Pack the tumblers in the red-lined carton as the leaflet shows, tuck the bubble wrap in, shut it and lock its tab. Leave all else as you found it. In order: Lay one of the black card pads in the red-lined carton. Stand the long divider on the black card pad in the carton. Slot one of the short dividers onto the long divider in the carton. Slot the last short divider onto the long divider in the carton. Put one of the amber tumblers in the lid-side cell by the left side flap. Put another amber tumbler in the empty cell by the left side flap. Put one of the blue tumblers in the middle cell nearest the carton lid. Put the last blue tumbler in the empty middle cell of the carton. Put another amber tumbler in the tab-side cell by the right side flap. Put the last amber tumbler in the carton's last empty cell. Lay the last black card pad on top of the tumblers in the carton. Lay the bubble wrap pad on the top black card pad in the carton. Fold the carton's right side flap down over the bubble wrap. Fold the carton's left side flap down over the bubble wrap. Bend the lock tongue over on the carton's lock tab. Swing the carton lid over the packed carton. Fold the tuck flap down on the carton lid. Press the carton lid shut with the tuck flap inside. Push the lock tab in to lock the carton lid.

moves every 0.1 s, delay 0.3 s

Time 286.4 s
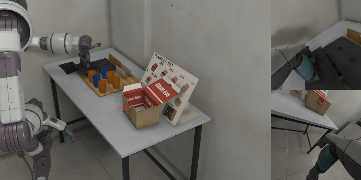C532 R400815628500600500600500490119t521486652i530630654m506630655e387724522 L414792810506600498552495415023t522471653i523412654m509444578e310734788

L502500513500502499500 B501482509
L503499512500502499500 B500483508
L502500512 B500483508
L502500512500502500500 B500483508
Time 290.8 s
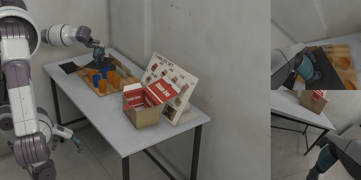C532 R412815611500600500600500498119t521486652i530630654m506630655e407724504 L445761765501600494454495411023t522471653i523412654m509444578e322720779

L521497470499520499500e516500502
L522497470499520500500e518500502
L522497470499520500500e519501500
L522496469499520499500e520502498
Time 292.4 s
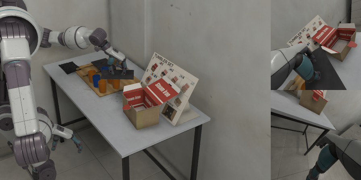C532 R412815611500600500600500498119t521486652i530630654m506630655e407724504 L479756716497600497400497503023t522471653i523412654m509444578e357723775

L521497470499520499500
L521496470500519499500
L520496470500519499500
L521496470500520499500
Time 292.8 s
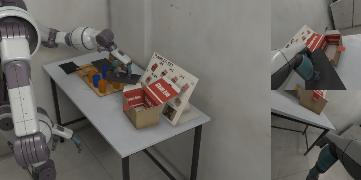C532 R412815611500600500600500498119t521486652i530630654m506630655e407724504 L487755704497600498405497530023t522471653i523412654m509444578e369722772

L521497470499520499500
L521497470500520499500
L520497470500520499500
L520496469500520499500
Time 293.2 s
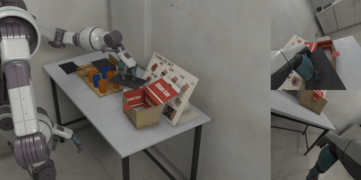C532 R412815611500600500600500498119t521486652i530630654m506630655e407724504 L495754692497600499417498555023t522471653i523412654m509444578e382720767

L521499469500519499500
L521503470500519499500
L518515473500517499500
L515525478500515499500
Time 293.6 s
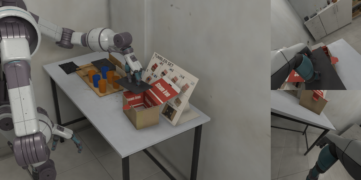C532 R412815611500600500600500498119t521486652i530630654m506630655e407724504 L503753679498600500435499576023t522471653i523412654m509444578e396717760

L508528487499509500500
L504521495
L500512500500500499500
hold
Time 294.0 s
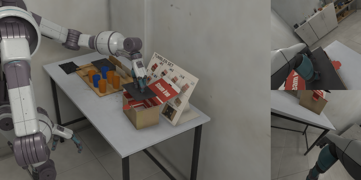C532 R412815611500600500600500498119t521486652i530630654m506630655e407724504 L511758668499600501456499590023t522471653i523412654m509444578e408716750

L500500500
hold
hold
hold
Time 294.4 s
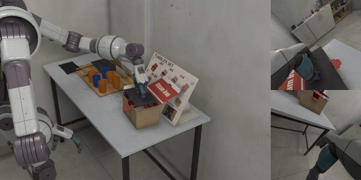C532 R412815611500600500600500498119t521486652i530630654m506630655e407724504 L512764667500600501458500591023t522471653i523412654m509444578e408718747

hold
L500506501e500499502
L500512501
L501516501501499500500
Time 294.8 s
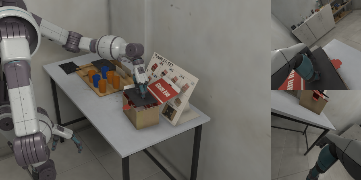C532 R412815611500600500600500498119t521486652i530630654m506630655e407724504 L512764667500600501458500591023t522471653i523412654m509444578e408718747

L501515501
L500515500500499499500
L499518500
L499524500
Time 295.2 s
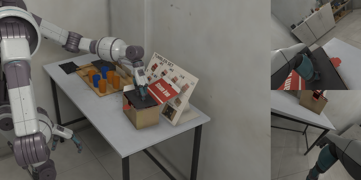C532 R412815611500600500600500498119t521486652i530630654m506630655e407724504 L512768668500600501458499591023t522471653i523412654m509444578e408719747

L500529500
L500533500
L501532500
L500533500
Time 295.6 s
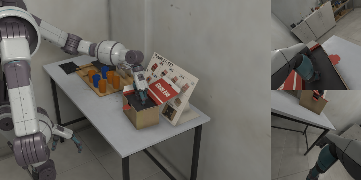C532 R411815611500600500600500498119t521486652i530630654m506630655e407724504 L512777668501600501457500590023t522471653i523412654m509444578e406722746

L500531500
L500526500
L500520500
L500514500
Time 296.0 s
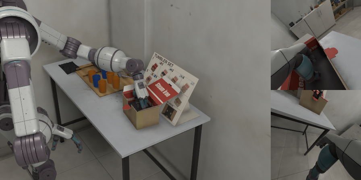C532 R412815611500600500600500498119t521486652i530630654m506630655e407724504 L512790668501600501457499590023t522471653i523412654m509444578e405726742

L500510500
L500505500
L500502500
hold
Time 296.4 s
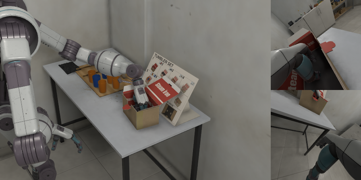C532 R412815611500600500600500498119t521486652i530630654m506630655e407724504 L512798668501600501457499590023t522471653i523412654m509444578e404728739

hold
Lt501492499i500507499
Lt501500500i500501500
Lt500501500i500499500
hold
Lt500501500i500499500
Li500499500
Lt500502500i500498500
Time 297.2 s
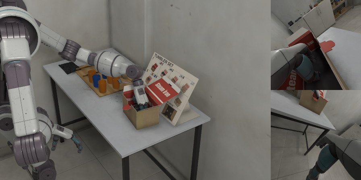C532 R411815611500600500600500498119t521486652i530630654m506630655e407724504 L512798668501600501457500590025t522473653i522410654m509444578e404729739

hold
Li500498500
Li500498500
hold
Lt500502500i500498500
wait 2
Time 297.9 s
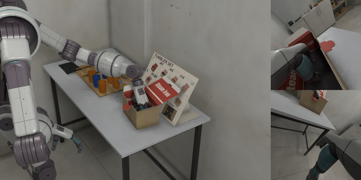C532 R411815611500600500600500498119t521486652i530630654m506630655e407724504 L512798668501600501457500590027t522474653i522409654m509444578e404729739

Li499501500m500501515
Lt500497500i500502500m500501514
Lt500491499i500507500m500500508
Lt501486498i502512499m500500496
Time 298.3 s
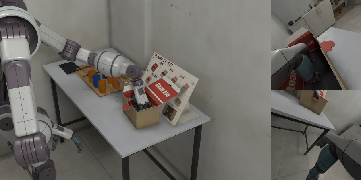C532 R411815611500600500600500498119t521486652i530630654m506630655e407724504 L512798668501600501457499590028t522475653i522408654m509444578e404729739

Lt500489498i501509499m500500496
Lt500491499m500500496
Lt500499500i499500500m500500496
Lt500501500i500498500
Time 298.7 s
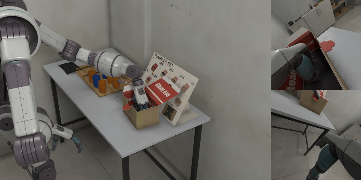C532 R411815611500600500600500498119t521486652i530630654m506630655e407724504 L512798668501600501457500590022t522471653i522411654m509446588e404729739

Lm500500502
Lm500500505
hold
Lm500500503
